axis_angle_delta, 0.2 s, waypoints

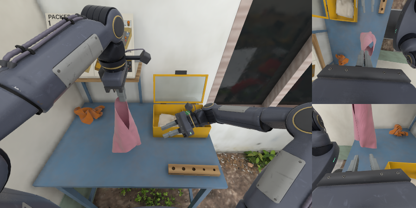R 429 -41 196, -14 90 -42, 99 15 0, 33. L 412 114 414, 12 0 -99, -99 0 -12, 2. Base. Head 0 41. Camera 57 0 697, 75 0 -66, 0 -100 0

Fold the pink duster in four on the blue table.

right position: 0.1 -0.1 0.0; rotation: -0.20 -0.27 -0.94 0.4
left position: 0.0 0.2 0.0; rotation: -0.41 0.48 0.77 8.7; gripper: 0.1
base: 0.0 0.0 0.0
